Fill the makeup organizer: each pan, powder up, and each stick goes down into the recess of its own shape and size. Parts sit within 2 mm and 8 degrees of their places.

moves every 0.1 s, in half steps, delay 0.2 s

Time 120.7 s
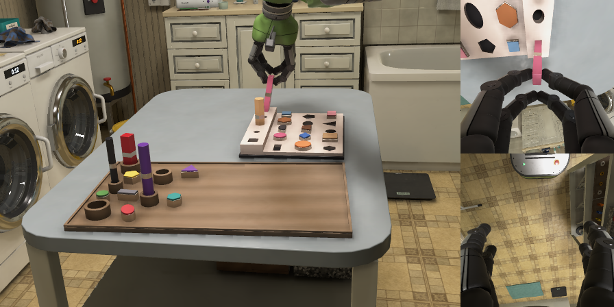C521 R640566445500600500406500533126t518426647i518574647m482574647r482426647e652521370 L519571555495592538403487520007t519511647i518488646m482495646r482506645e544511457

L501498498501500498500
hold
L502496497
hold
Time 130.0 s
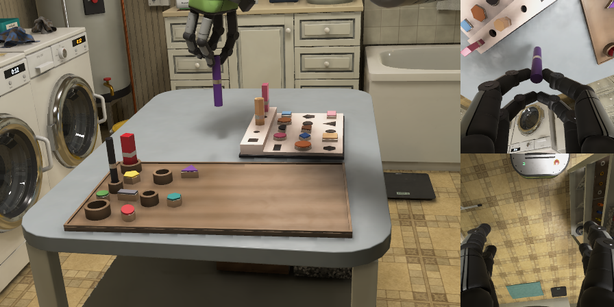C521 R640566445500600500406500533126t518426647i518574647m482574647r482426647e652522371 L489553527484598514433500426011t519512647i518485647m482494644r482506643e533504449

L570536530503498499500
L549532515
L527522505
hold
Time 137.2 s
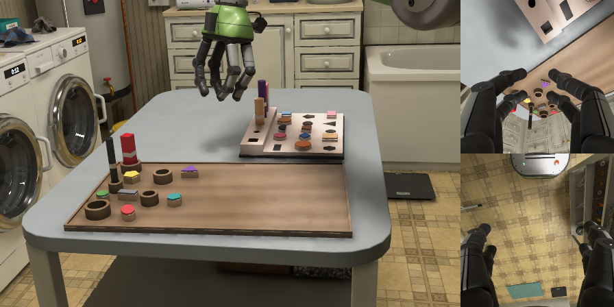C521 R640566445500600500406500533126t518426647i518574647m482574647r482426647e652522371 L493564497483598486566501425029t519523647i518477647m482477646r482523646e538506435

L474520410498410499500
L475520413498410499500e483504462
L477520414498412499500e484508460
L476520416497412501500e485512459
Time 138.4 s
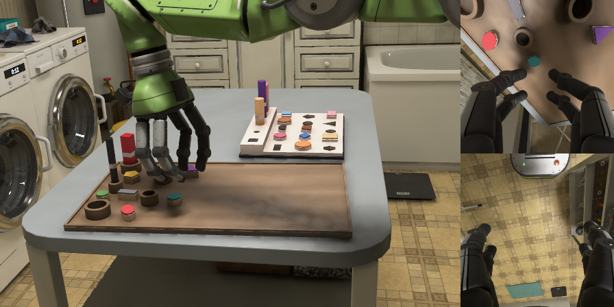C521 R640566444500600500406500533126t518426647i518574647m482574647r482426647e652522371 L478581448519597488556499583029t519523647i518477647m482477646r482523646e529512412

hold
hold
L502508497
L502518497
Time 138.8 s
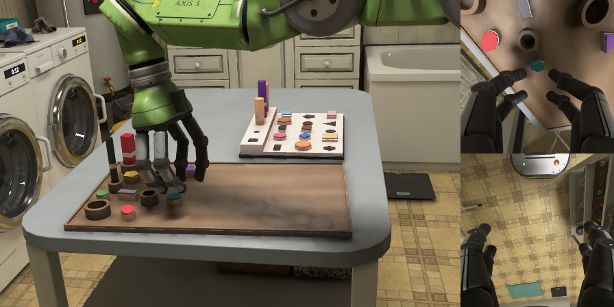C521 R640566445500600500406500533126t518426647i518574647m482574647r482426647e652522371 L477584447519597488553500585029t519523647i518477647m482477646r482523646e529513412

L502518497
L501510498
L501510498
L501512498
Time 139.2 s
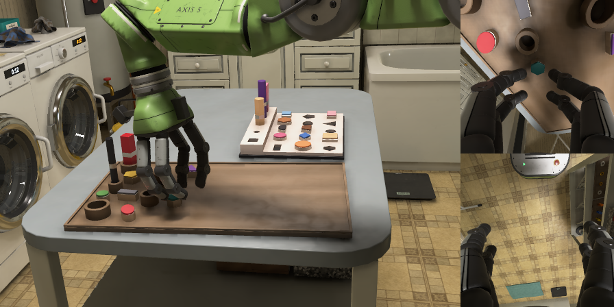C521 R640566445500600500406500533126t518426647i518574647m482574647r482426647e652522371 L477587447519597488553500585029t519523647i518477647m482477646r482523646e529514412

L501510498
L501506498
hold
hold
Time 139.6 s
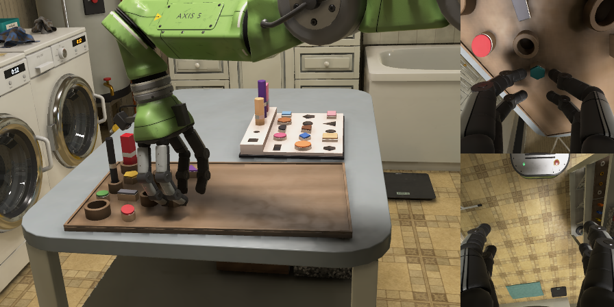C521 R640566445500600500406500533126t518426647i518574647m482574647r482426647e652522371 L477589447519597488553500585029t519523647i518477647m482477646r482523646e529515412

hold
Lt500494500i500506500m500505500r500495500
Li500510500m500510500r500490500
Lt500494500i500506500m500505500
Lt500494500i500506500m500505500r500495500
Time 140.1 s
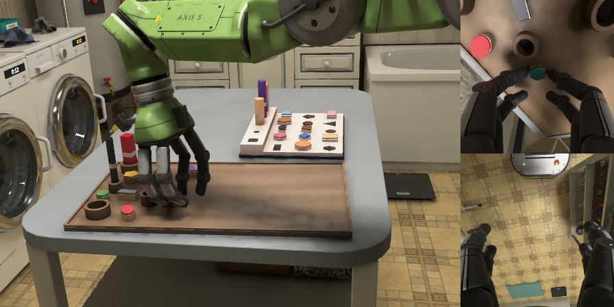C521 R640566445500600500406500533126t518426647i518574647m482574647r482426647e652522371 L477590447519598488553500585024t519520647i518480647m482480647r482520646e529516412

Lt500497499i500504498m500502499r500499499
Lt500495497i500510496m500507497r500495497
L504490498500502500500t500495497r500495498
L508470502500504500500t500493498i500510497m500506499r500495499
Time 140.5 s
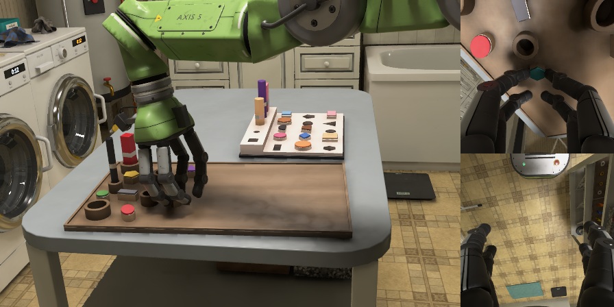C521 R640566445500600500406500533126t518426647i518574647m482574647r482426647e652522371 L477590447519598488553500585018t519517647i518483647m482486646r482513646e529516412

L527454516500514500500
L556452536500528500500e532490505
L583462552500542500500e544504508
L601474565501550498500e548508513
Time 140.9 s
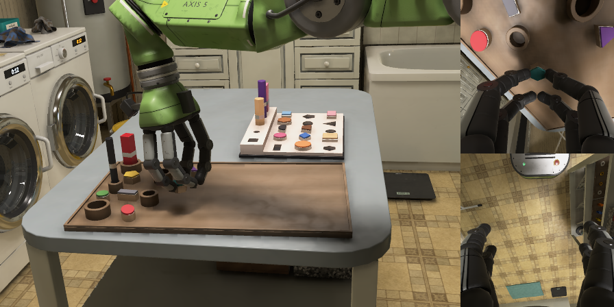C521 R640566445500600500406500533126t518426647i518574647m482574647r482426647e652522371 L481583449518598487559500581017t519517647i518484647m482492644r482508644e531513412

L609486572499556497500e545506518
L609494575499558497500e539504524
L608498576498558499500e536502526
L608500576501556498500e534502532
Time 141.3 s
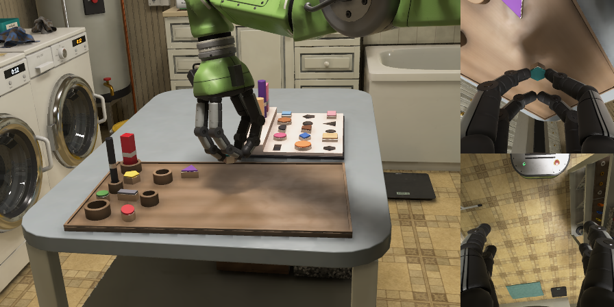C521 R640566445500600500406500533126t518426647i518574647m482574647r482426647e652522371 L501579463511598481584501554017t519517647i518484647m482493645r482508644e541514414

Re500500500 L608502576501556498500e532504536
Re500498500 L609504575501558498500e531502542
L603508573501554498500
L590514563501546498500
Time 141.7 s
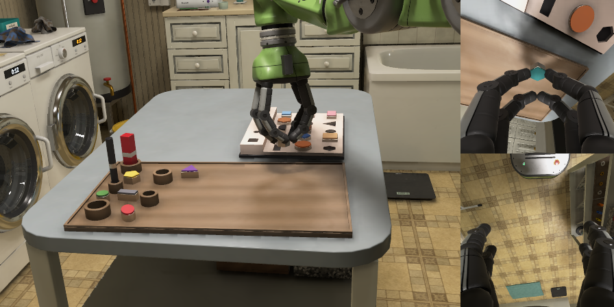C521 R640566445500600500406500533126t518426647i518574647m482574647r482426647e652523371 L520579477504597478598501521017t519517647i518484647m482493645r482508644e548515420

L569518548501536498500
L544520531501524498500
L523518516503512499500
L509508505503504499500
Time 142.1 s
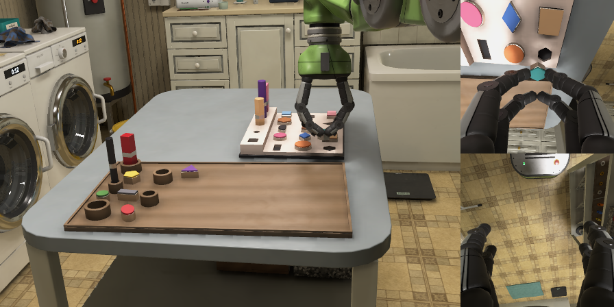C521 R640566445500600500406500533126t518426647i518574647m482574647r482426647e652522371 L539583492496597477599501485017t519517647i518484647m482493645r482508644e554516429

hold
L502498497
hold
L502506497508500498500
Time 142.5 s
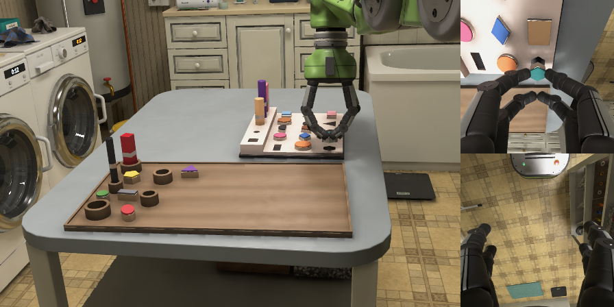C521 R640566445500600500406500533126t518426647i518574647m482574647r482426647e652522371 L541584493496597478598500482017t519517647i518484647m482493645r482508644e555517431

L500516496522502494500
L500522493526502495500
L498516492521502496500
L500508493513500498500
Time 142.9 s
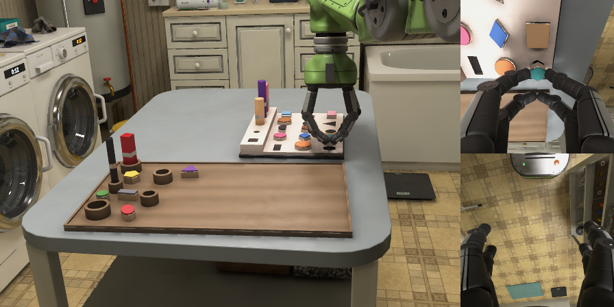C521 R640566445500600500406500533126t518426647i518574647m482574647r482426647e652522371 L541587493498599487598500481017t519517647i518484647m482493645r482508644e555519426

L500504493
L500502496496500502500
L502500501486500503500
L502500504479500504500
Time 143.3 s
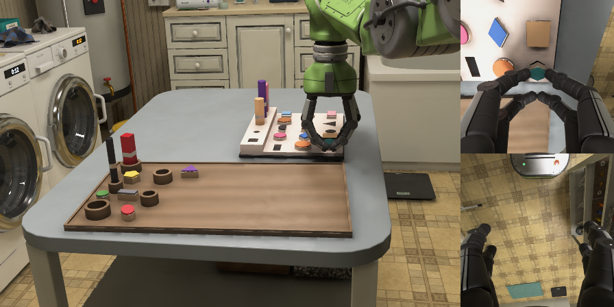C521 R640566444500600500406500533126t518426647i518574647m482574647r482426647e652522371 L541589492499600495598500481017t519517647i518484647m482493645r482508644e556523420

L501500505476500505500
L502498504482500503500
hold
L502498497497500501500
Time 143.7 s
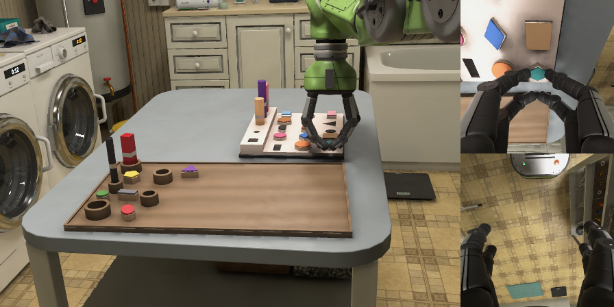C521 R640566445500600500406500533126t518426647i518574647m482574647r482426647e652522371 L541589493496598480598500481017t519517647i518484647m482493645r482508644e555520428

hold
hold
Lt500497499i500505499
Lt499500500i500501500
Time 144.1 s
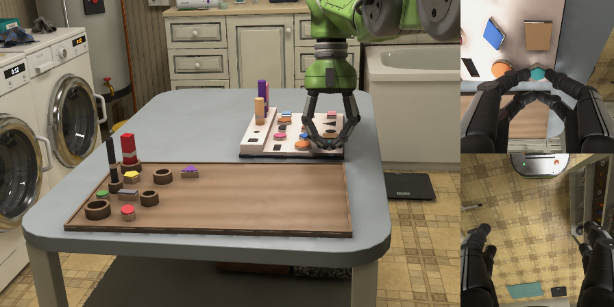C521 R640566445500600500406500533126t518426647i518574647m482574647r482426647e652522371 L541589493496597478598500481017t519517647i518484647m482493645r482508644e555519431

L501498498t500501500i500499500m500499500r500501500
Lt500502500i500498500m500498500r500502500
Lt500502500i500498500m500497500r500503500
Lt500503500i500497500m500496500r500504500
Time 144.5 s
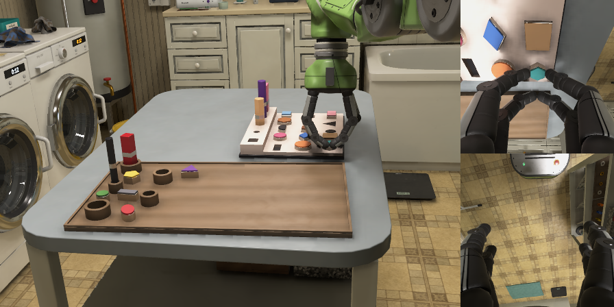C521 R640566445500600500406500533126t518426647i518574647m482574647r482426647e652522371 L541589493496597478598500481020t519518647i518482647m482492645r482508644e555519431

Lt500505499i500494499m500491501r500509501
Lt500503500m500490502r500509502
Lt500500499i500498500r500507502
Li500501500m500495501r500504501
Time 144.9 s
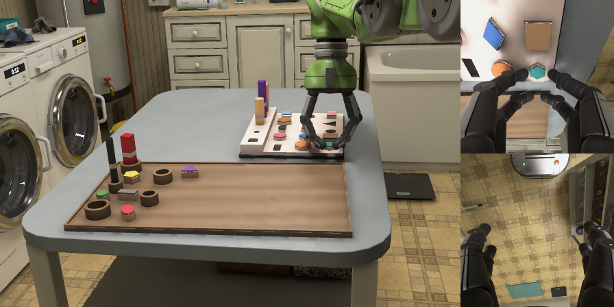C521 R640566445500600500406500533126t518426647i518574647m482574647r482426647e652522371 L541589493496597478598500481028t519523647i518479647m482486645r482515645e555519431

hold
Lr500502500
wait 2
L499486497
L496470495
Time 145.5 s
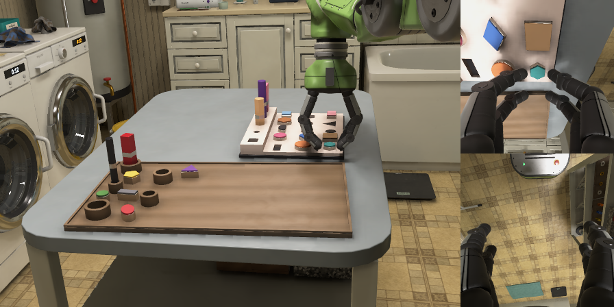C521 R640566445500600500406500533126t518426647i518574647m482574647r482426647e652522371 L541589493496597478598500481027t519522646i518478647m482479646r482521646e555519431

L480450490500498500500
L454432480500496500500
L427428470500492500500
Re499498502 L404438461500490500500e467480485
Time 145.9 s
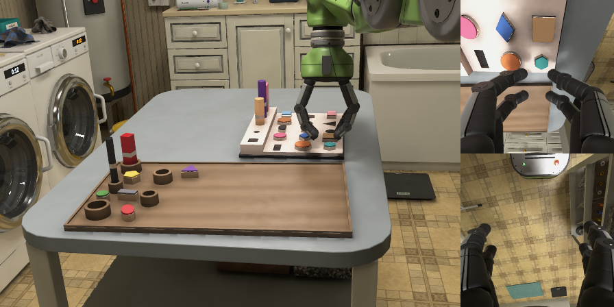C521 R640566445500600500406500533126t518426647i518574647m482574647r482426647e652522371 L540584493496597478598500482027t519522646i518478647m482479646r482521646e555516430

L388452457498488499500e462486489
L384462456497488501500e457486493
L381468457499488502500e455486497
L382474455499488502500e452490499
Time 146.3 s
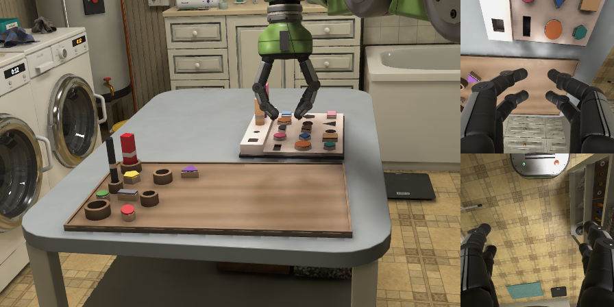C521 R640566444500600500406500533126t518426647i518574647m482574647r482426647e652522371 L518570485498598478599499489027t519522646i518478647m482479646r482521646e548512426

Re500498500 L381476454499488502500e448492501
Re500496500 L381476454499488502500e444492504
L382476455501486503500
L382478455501486503500
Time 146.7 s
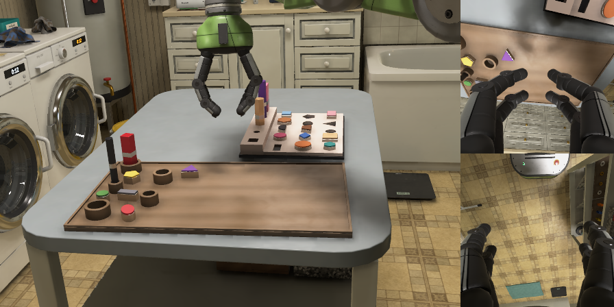C521 R640566445500600500406500533126t518426647i518574647m482574647r482426647e652522371 L493565476500597478600499498027t519522646i518478647m482479646r482521646e538509426

L382484455499488502500
L382490455499488502500
L392498459501490503500
L406506462501492503500
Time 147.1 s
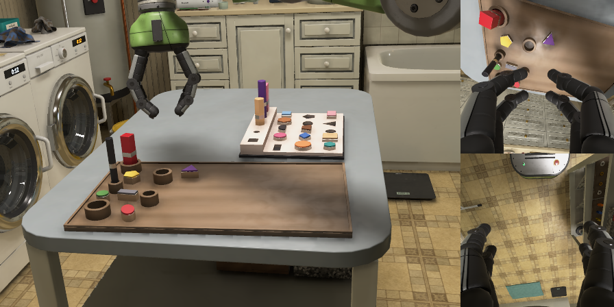C521 R640566445500600500406500533126t518426647i518574647m482574647r482426647e652521371 L472562468502597477600499507027t519522646i518478647m482479646r482521646e525506427

L430514472501494503500
L455518482501494503500
L476516490
hold
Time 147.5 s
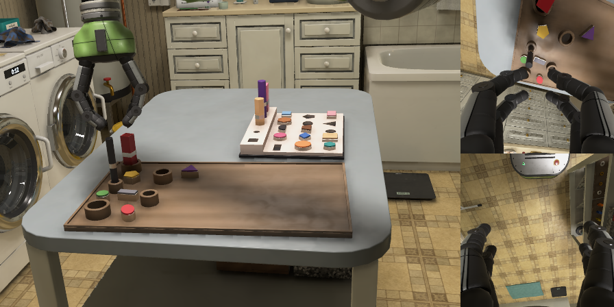C521 R640566445500600500406500533126t518426647i518574647m482574647r482426647e652521371 L451564460504597477599499514027t519522646i518478647m482479646r482521646e511503428

hold
hold
hold
hold
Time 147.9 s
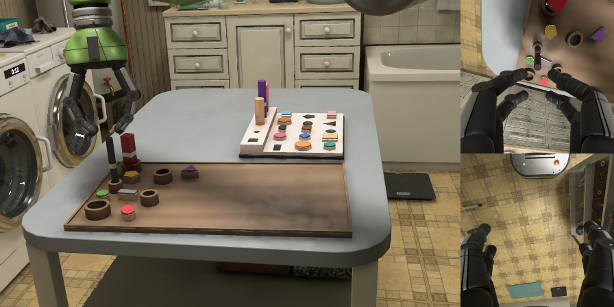C521 R640566445500600500406500533126t518426647i518574647m482574647r482426647e652521371 L449565460504597477599500515027t519522646i518478647m482479646r482521646e509504428

hold
hold
L501500498
hold
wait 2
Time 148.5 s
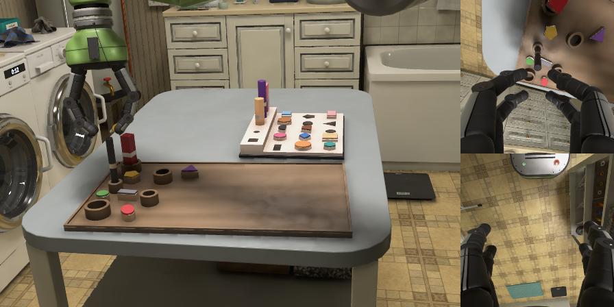C521 R640566445500600500406500533126t518426647i518574647m482574647r482426647e652521371 L448565460503597478599500515027t519522646i518478647m482479646r482521646e509504428

L502504497t500499500i500501500
L502510497t500497500i500506499m500505499r500495499
L502516497t500499500i500502500m500502500r500499500
L501518498t500499500i500502500m500502500r500498500
L501518498t500496499i500506498m500506498r500494498
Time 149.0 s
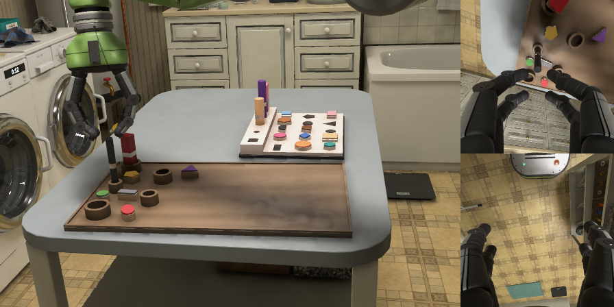C521 R640566445500600500406500533126t518426647i518574647m482574647r482426647e652521371 L448567460504597477599500515023t519520646i518481646m482481646r482519646e509505428

L502516497t500500501i500501500m500501500r500500501
L502512497502500501500t500497499i500505499m500505499r500496499
L502508497t500500501i500498501m500498501r500502501
hold
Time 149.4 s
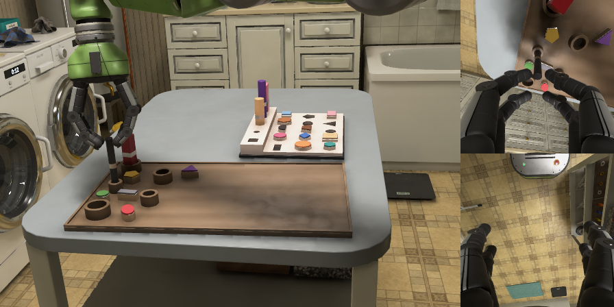C521 R640566445500600500406500533126t518426647i518574647m482574647r482426647e652521371 L448571460504597477599500515018t519518646i518484646m482484645r482517646e509507429

Li500497501m500497501r500502501
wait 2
Lt500494499i500504500m500504500r500495500
Lt500494500
Lt500495500i500505500m500504500r500495500
